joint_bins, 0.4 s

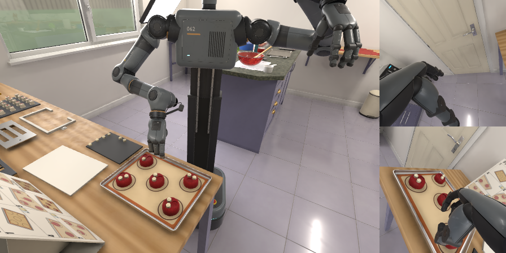R joints 10 44 -49 120 4 -68 60, 485 -129 61, 0 1 -100, 100 8 0, 15, tips 17 25 107, 26 68 109, 6 44 75, -13 40 66. L joints 1 80 33 137 77 -99 53, 440 357 445, 0 -2 -100, -97 -24 1, 96, tips 17 13 122, 29 -106 123, 6 -107 125, -18 -107 121. Torso joints 803. Base. Camera 1081 56 572, -84 -11 -53, -14 99 2

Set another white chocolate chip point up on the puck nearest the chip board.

74 186 163 158 145 175 117 39 128 128 128 128 128 128 128 128 128 128 128 128 128 128 128 128 128 128 128 255 128 128 128 128 128 128 128 128 128 128 128 128 128 128 128 128
